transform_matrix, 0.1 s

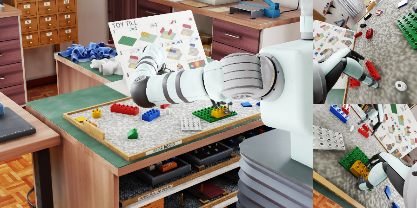R 420 -30 29, -1 0 -100, 100 1 -1, 20, tips 14 16 91, 14 61 92, 5 38 53. L 612 65 46, 0 0 -100, -49 87 0, 54, tips 13 6 105, 13 -84 105, 5 -37 62. Camera -785 1135 723, 75 -55 -37, -59 -81 1
right matrix: -0.006 1.000 -0.010 0.420 1.000 0.006 -0.004 -0.030 -0.004 -0.010 -1.000 0.029; gripper: 0.020; thumb: 0.014 0.016 0.091; index: 0.014 0.061 0.092; middle: 0.005 0.038 0.053
left matrix: -0.874 -0.486 0.002 0.612 -0.486 0.874 0.001 0.065 -0.002 0.000 -1.000 0.046; gripper: 0.054; thumb: 0.013 0.006 0.105; index: 0.013 -0.084 0.105; middle: 0.005 -0.037 0.062

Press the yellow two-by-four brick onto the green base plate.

right matrix: -0.006 1.000 -0.010 0.422 1.000 0.006 -0.004 -0.030 -0.004 -0.010 -1.000 0.046; gripper: 0.025; thumb: 0.013 0.013 0.091; index: 0.013 0.065 0.091; middle: 0.005 0.037 0.058
left matrix: -0.874 -0.486 0.002 0.612 -0.486 0.874 0.003 0.065 -0.003 0.001 -1.000 0.045; thumb: 0.013 0.006 0.104; middle: 0.005 -0.037 0.063
